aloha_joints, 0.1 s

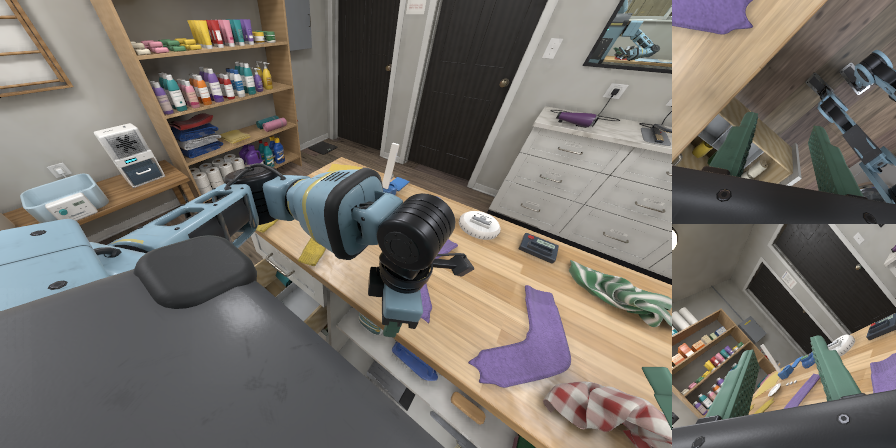R joints 23 61 -35 128 95 22 163, 468 -211 1054, 82 53 23, 57 -67 -48, 50. L joints 91 33 -74 127 82 -104 -148, 352 111 996, 1 0 -100, -85 -53 -1, 49. Torso joints 472. Base. Head 40 42. Camera 134 53 1398, 57 48 -67, 64 -77 0
[1.593, 0.583, -1.290, 2.213, 1.433, -1.810, -2.575, 0.45, 0.398, 1.066, -0.605, 2.226, 1.658, 0.390, 2.853, 0.45, 0.472, 0.000, 0.000, 0.000, 0.697, 0.734]

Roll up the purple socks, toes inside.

[1.593, 0.583, -1.290, 2.217, 1.435, -1.811, -2.571, 0.45, 0.395, 1.069, -0.604, 2.230, 1.656, 0.393, 2.854, 0.45, 0.472, 0.046, -0.014, 0.000, 0.696, 0.734]
